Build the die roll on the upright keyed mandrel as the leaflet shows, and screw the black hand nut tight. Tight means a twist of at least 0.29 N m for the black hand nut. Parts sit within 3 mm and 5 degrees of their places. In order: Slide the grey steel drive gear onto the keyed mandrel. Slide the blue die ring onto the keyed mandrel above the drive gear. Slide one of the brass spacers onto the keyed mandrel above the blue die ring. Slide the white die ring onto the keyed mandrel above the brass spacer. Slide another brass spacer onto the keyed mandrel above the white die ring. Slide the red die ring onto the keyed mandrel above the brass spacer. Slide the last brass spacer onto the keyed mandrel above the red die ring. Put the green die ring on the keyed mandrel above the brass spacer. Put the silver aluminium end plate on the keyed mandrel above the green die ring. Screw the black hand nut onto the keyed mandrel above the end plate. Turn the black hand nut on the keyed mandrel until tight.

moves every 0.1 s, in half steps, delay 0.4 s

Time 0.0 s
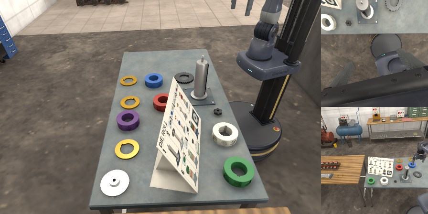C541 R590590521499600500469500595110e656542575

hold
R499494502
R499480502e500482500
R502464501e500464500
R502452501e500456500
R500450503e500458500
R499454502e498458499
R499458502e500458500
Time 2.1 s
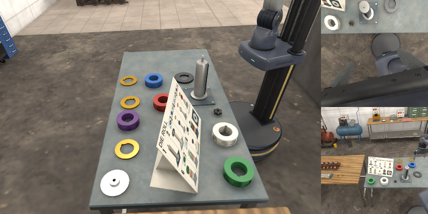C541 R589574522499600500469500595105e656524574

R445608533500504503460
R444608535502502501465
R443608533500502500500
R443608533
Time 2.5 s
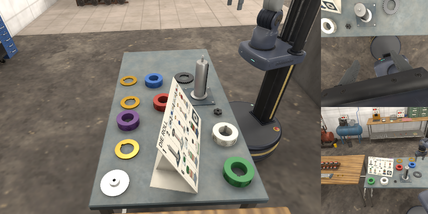C541 R582588526500600500470500595073e653524572

R445606533500504503500
R443608533
R443610533500502500500
R443610533500502500500
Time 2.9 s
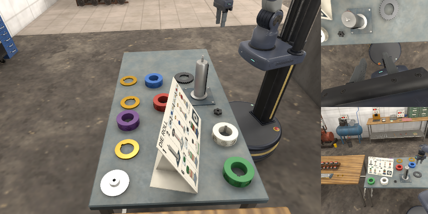C541 R570612533500600500472500596037e642525567

R443610533500504503500
R444606532
R444606532502502501500
R441608532500502500500
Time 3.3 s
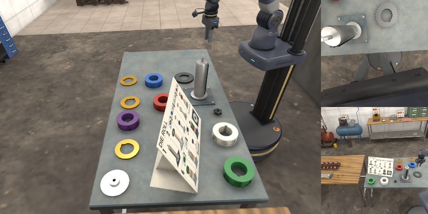C541 R556639541501600500474501597029e619532562

R443608533499504502500
R444606532
R448598530500502503500
R456582526502502501500
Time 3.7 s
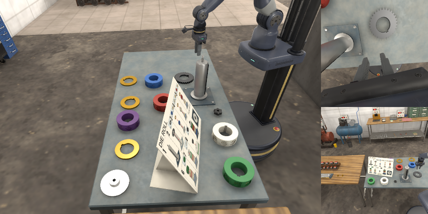C541 R544663548501600500476500597029e598544561

R469558519
R481534511
R492514504
R497504500
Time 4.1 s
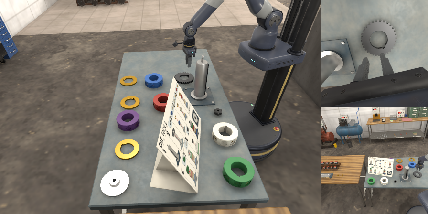C541 R534683554501600500478500598029e585556562

hold
R502498501
hold
hold
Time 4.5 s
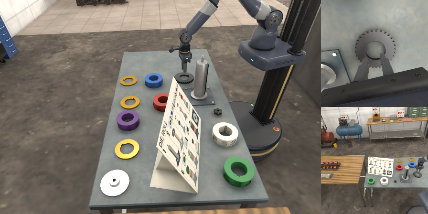C541 R529692557500600500479500598029e579564563

hold
R503496502
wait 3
R504524501
R506548502
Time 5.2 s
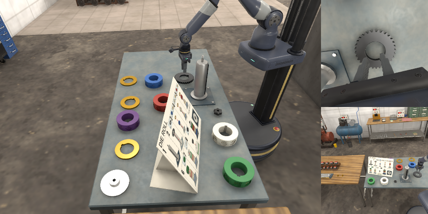C541 R529692557500600500479500598029e579564563

R505556504
R503548502
R503536502
R502522501499500502536
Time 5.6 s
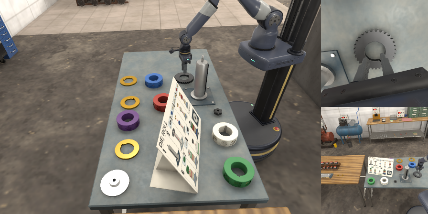C541 R530695557500600500479500598029e578565563

R500510500
hold
R503500500
hold
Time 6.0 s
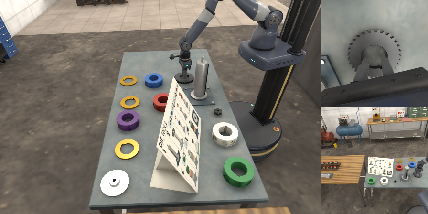C541 R530705558500600500479500598029e573573563

hold
hold
R502496501
R502494501
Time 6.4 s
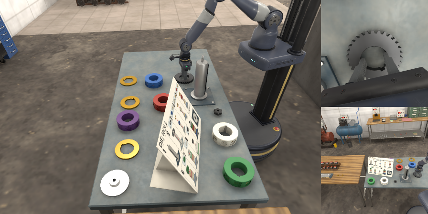C541 R530706558500600500479500598044e573574563

R502484501
R502474501
R500458500
R502446501
R500442500
R500448500
R500460500
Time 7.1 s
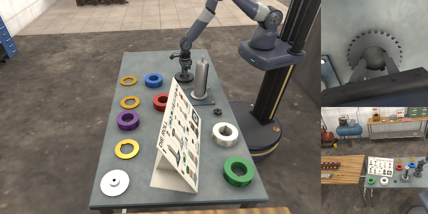C541 R530703558500600500479500598044e574572563

R502472501
R502484501
R502490501
hold
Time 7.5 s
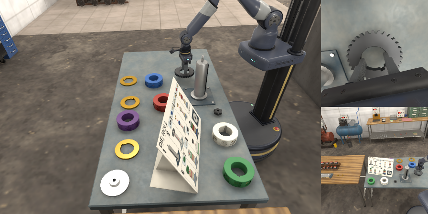C541 R530693558500600500479500598044e578565564

hold
hold
hold
hold
R501480498
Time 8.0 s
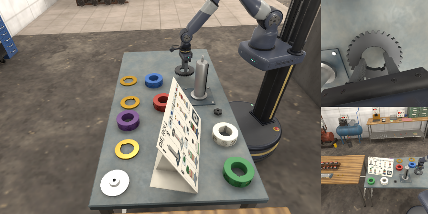C541 R530691558500600500479500598044e579563564

R502464494500502500500
R502440481500504500500
R502420466500506500500
R500400452500508500500
R499392443500510500500
R499388443500510500500
R501386444500510497500
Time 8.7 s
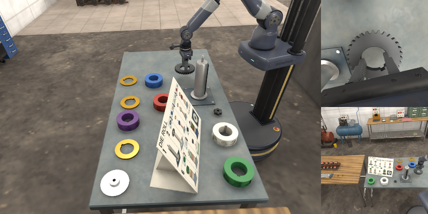C541 R530683555500600500481500598044e585557562

R502384446500508497500
R504382447500508497500
R514386444499508494500
R526396439499508494500
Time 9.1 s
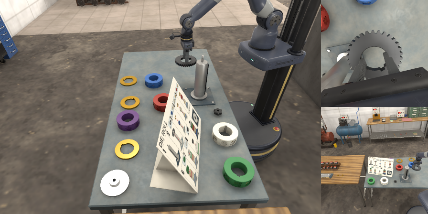C541 R530664544500600500487500599044e593549559

R546430427500506500500
R560462415500506503500
R565490419499504504500
R558504431499502507500
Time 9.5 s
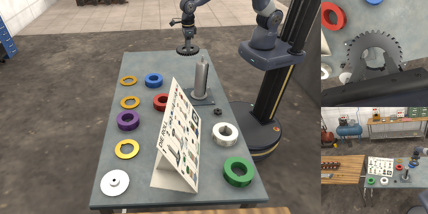C541 R532637530505600500495500600045e603541555

R542508454
R527502473
R512498489499502502500
hold
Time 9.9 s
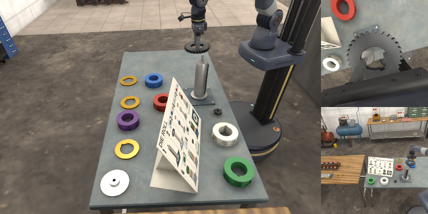C541 R544632513502600500498500600045e612537549

hold
hold
hold
hold
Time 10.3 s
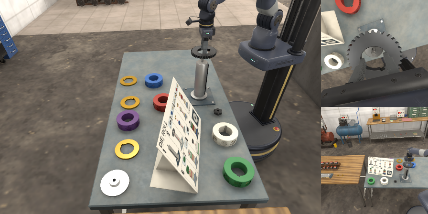C541 R549634507500600500499500600045e614537548

R500504503500498500500
R497516500
R497524500
R499526502
R502528504
R503526502
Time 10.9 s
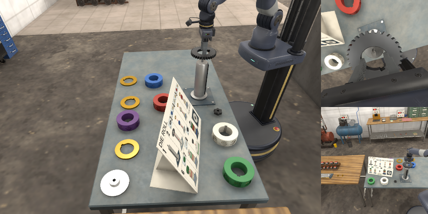C541 R548635507500600500499500600045e613537547

R502520501
R502510501
R502504504
R502504504
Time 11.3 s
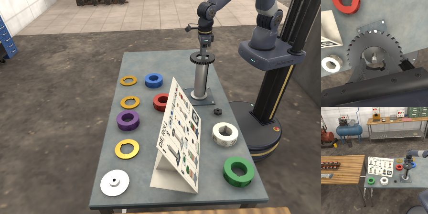C541 R548643507500600500499500600045e610540546

R502504501
R502504501500500500490
R502502504500500500490
R500496503500500500490
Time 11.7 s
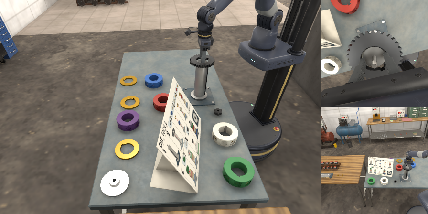C541 R548647507500600500498500600045e608541545

hold
R502498501
R503490502
R499480502498500499540
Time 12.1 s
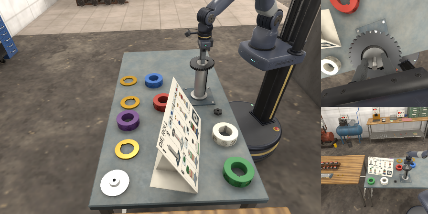C541 R548648507500600500499500600035e608542544

R488472503499504492540
R476468504501508480540
R471478505501514467540
R469490506498520458540
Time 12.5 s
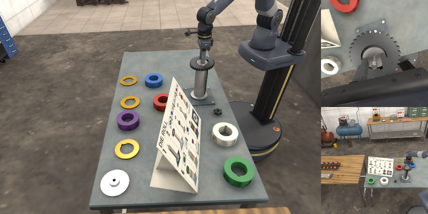C541 R547646507500600500498500600034e608541545

R470498509496524453540
R473500512496524453539
R476504514493524451500
R478508515492524450500
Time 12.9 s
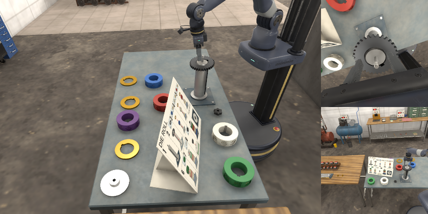C541 R542641507518598499507500600066e602546544

R481516518490526448500
R489520517490520461500
R498512512495510481500
hold
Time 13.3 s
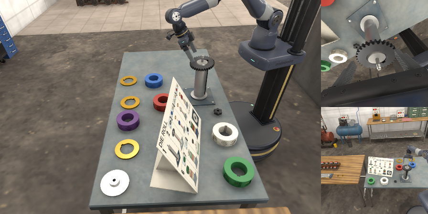C541 R536642510554583487526498596106e580568546

hold
hold
hold
hold
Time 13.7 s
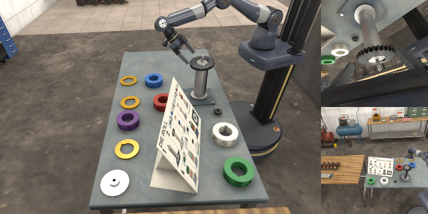C541 R534645512566572479534496594109e574579548

R502506504498508499500
R505514509497518495500
R509524515497532490500
R512532514498538486500
R515526510499530489500
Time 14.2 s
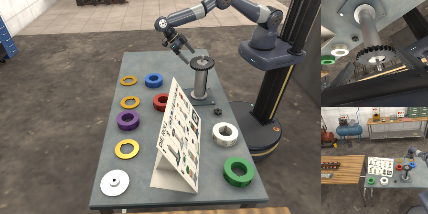C541 R534645512566572478535496594109e574579548

R516518500499516494500
R510508497500506500500
hold
hold
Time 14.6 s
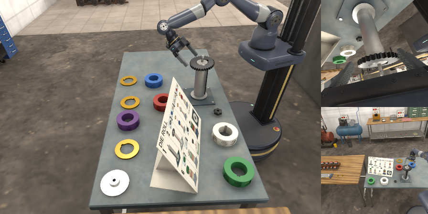C541 R537652515565565461557493582109e573576555

R506496502506500502500
R510496503512498504500
R514496498
R515498494503500502489
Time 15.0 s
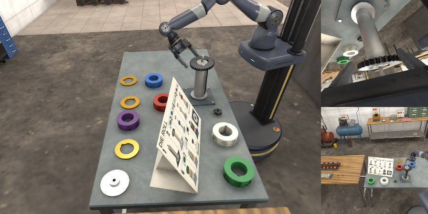C541 R538653514564565459559493581109e574575555

R513498493
R515498491
R517498491498500499500
R519498492500502497500
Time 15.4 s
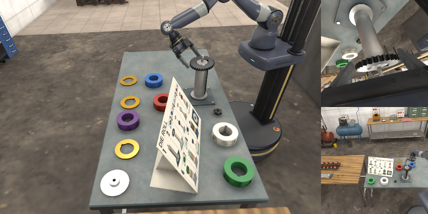C541 R540653514563569463558490581109e575573554

R519496495500512497500
R521498496498522499500
R524498499500530500500
R525498497499534502500
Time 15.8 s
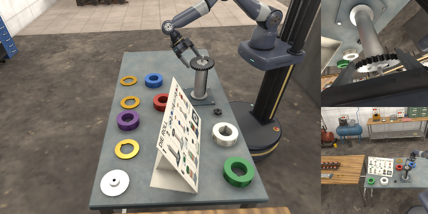C541 R540653514561570463560491580104e577570554

R525498494496532502500
R525500492493526502500
R522502489491518505500
R520502488491512505500
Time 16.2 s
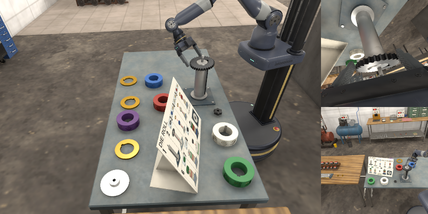C541 R541653515552572453572492569104e580565557

hold
R514502486496498499500
hold
hold
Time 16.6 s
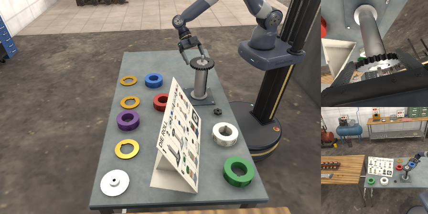C541 R542653516538572442584499553104e585557561

R516502487497510498500
R516502490496520499500
R512504489496510499500
R508506486497494498500
R508510486497494498500
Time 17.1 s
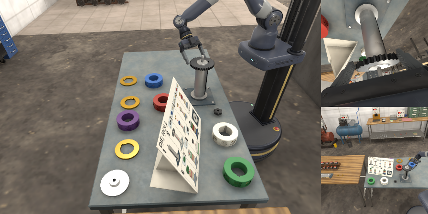C541 R542653516536572440586500552104e586556562

R511512486498502499500
R511516486
R511524486
R510538485497502498500
